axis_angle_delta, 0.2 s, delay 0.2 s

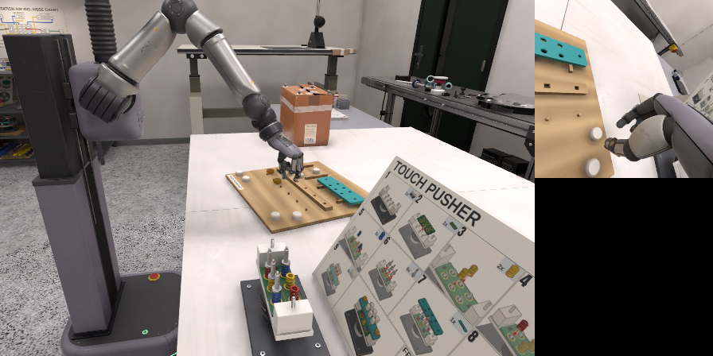R 527 -284 864, 0 0 -100, 75 -66 0, 10, tips 13 23 105, 13 56 106, 5 36 62, -8 34 55. Base. Camera 303 -1099 1220, 18 90 -39, 98 -19 2

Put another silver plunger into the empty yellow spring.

position: 2.9 10.7 -1.0; rotation: 0.44 -0.18 0.88 1.0; gripper: 1.0; thumb: 0.0 0.0 0.0; index: 0.0 0.0 0.0; middle: 0.0 0.0 -0.1; ring: 0.0 0.0 0.0
base: 0.0 0.0 0.0
